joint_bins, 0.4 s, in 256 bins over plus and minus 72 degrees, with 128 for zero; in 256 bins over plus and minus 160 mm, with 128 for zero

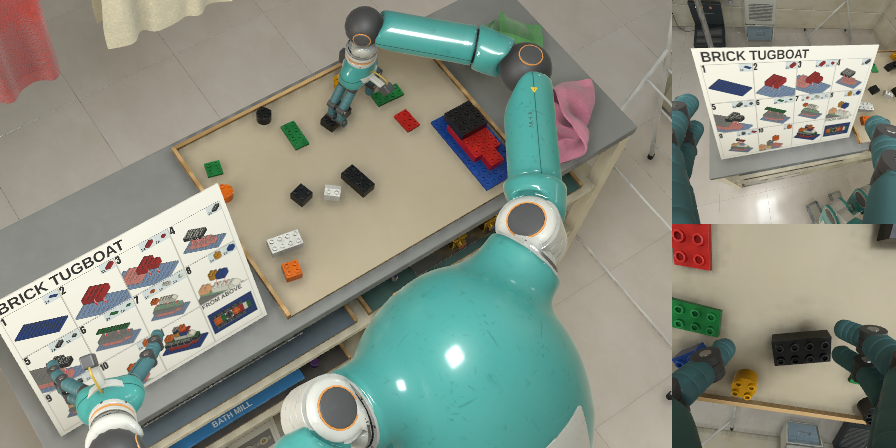R joints 99 74 -67 88 95 -90 -59, 563 -304 71, 0 2 -100, -12 99 2, 78, tips 0 -48 145, 12 47 147, -12 47 147. L joints 134 147 -66 118 -47 77 -96, 328 426 379, 72 -37 -58, -38 -92 11, 126, tips 0 75 145, 12 -74 147, -12 -74 147. Torso joints 397. Base. Camera -225 591 1720, 32 -36 -87, -68 -73 5

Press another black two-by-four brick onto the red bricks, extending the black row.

131 120 125 118 127 129 124 159 128 128 128 128 128 128 128 128 128 128 128 128 128 128 128 128 255 128 128 128 128 128 128 128 128 128 129 128 128 128
